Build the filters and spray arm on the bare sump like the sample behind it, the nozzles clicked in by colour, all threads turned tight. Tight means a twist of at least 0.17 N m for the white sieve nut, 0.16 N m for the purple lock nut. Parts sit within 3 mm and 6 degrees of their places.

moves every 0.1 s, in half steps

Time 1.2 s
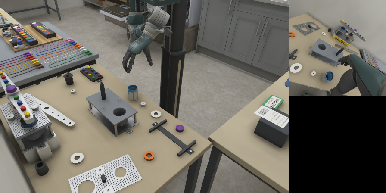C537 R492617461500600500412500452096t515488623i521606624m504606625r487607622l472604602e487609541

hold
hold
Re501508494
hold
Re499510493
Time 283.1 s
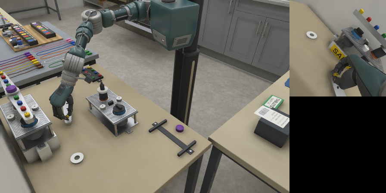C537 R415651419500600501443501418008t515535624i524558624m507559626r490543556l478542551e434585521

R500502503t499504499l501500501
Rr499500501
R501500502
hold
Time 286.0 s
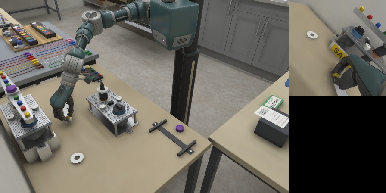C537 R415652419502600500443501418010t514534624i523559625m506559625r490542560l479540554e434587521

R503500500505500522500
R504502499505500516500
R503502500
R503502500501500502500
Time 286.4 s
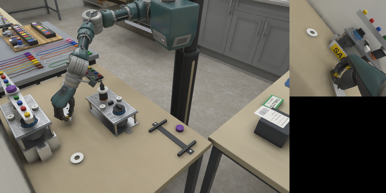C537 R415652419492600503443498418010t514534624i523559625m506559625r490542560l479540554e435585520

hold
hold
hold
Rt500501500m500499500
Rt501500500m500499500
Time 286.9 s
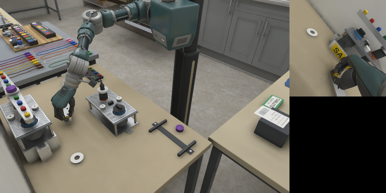C537 R415653419492600503443498418010t514534624i523559625m506559625r490542560l479540554e435585520

Rt500499500i500501500m500501500
Rt500498500i500502500m500502500
Rt500498500i500503500m500503500
Rt500498500i500503500
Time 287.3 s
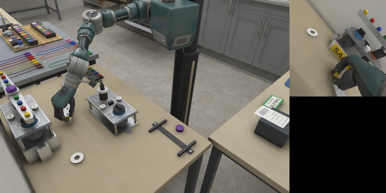C537 R415653419492600503443498418014t514532624i523560625m506561625r490542560l479540554e435585520

Rm500503500r500500502l500500502
hold
Ri501501501
Rr500500502l500500502
R501496502i500501500r500500502
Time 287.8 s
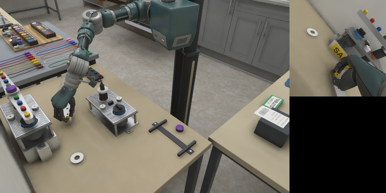C537 R415653419492600503443498418018t514531624i524563625m506564625r490542562l478540557e435585520

R501492502r500500502l500500502
R500490500499500496500t501499500r500500502
R497490500497500487500
R494494499496500485500r500499501l501499501e498504504
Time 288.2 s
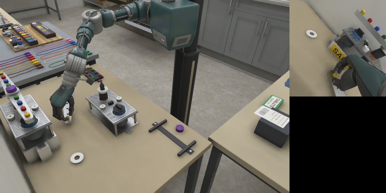C537 R415651419498600502443500418019t515530624i523563625m506564625r490542565l478540559e434585520

hold
Rr500499501
Rr500499501
hold
R503498500t500505500i500497500m500495500
R506498501
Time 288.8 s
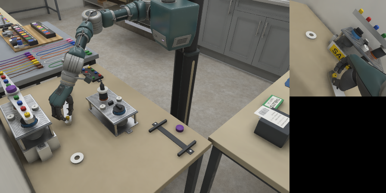C537 R414651419500600501443501418018t515530624i523563625m506563625r490540566l479539559e434585521

Ri500497500m500495500
Rt500504500i500496500m500495500
Rt500504500m500495500
Rt500504500i500496500m500495500
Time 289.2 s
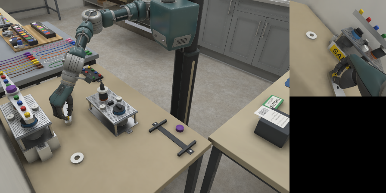C537 R415651419500600501443500418008t515535624i523559625m506557625r490540566l479539559e434585521

Rt500499500i500496501m500500499
Ri500496500m500500499
hold
Rt500507499i500499499m500497500r500500499
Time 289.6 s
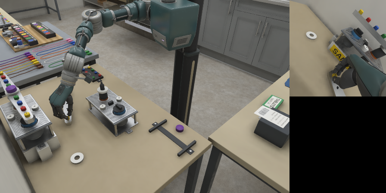C537 R415651419500600501443500418006t515534625i523555625m506556625r490540566l479539559e434585521

Rm500496499r500500497l500500498
hold
Rt500505498i499498499r500500497l500500497
Rr500501498
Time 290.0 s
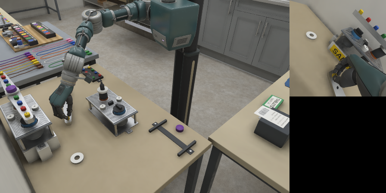C537 R415651419500600501443500418004t515537625i524555625m507556626r490540563l479539557e434585521

R500504500r500501498l500501498
R498506501
hold
Rm500496498r500500499
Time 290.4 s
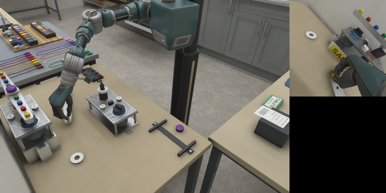C537 R414651419500600501443500418003t515537624i523555625m507556626r490541561l478540555e434585521

Rm499495498l501500499
Rt500505499r500501498
R502506503
R502512503l500500499
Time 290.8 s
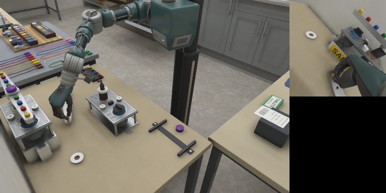C537 R414651419500600501443500418003t515537624i523555625m506554625r490542560l479540554e434585521

R502516503
hold
hold
R502518503502500499500
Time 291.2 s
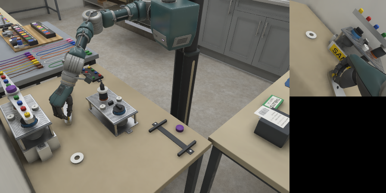C537 R414651419499600500443500418002t515537624i523555625m506554625r490542559l479540554e434586521

R502522503
R502522503
R502522503t500506498i500499500m501498499
hold
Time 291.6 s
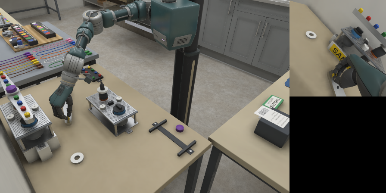C537 R414652419500600500443500418003t515537624i523555625m506554625r490542559l479540554e434586521

hold
R502526503
R504530505
R505528503
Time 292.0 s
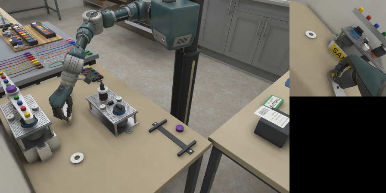C537 R414652419500600500443500418003t515537624i523555625m506554625r490542559l479540554e434587521

hold
hold
R505532503
R507536505
